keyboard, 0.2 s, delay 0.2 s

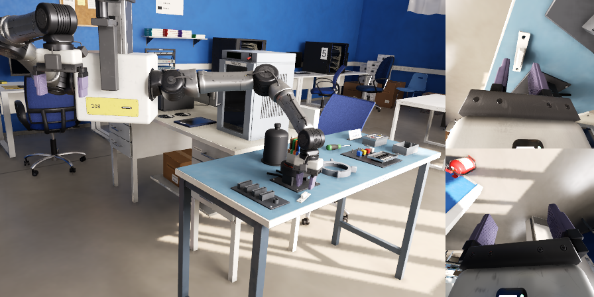R -404 157 932, 0 100 0, 100 0 -2, 94. L 334 515 1253, 0 100 0, -83 0 55, 36. Base. Camera 575, 1 30 95, 100 -5 0

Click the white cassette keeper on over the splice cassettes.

L> f8
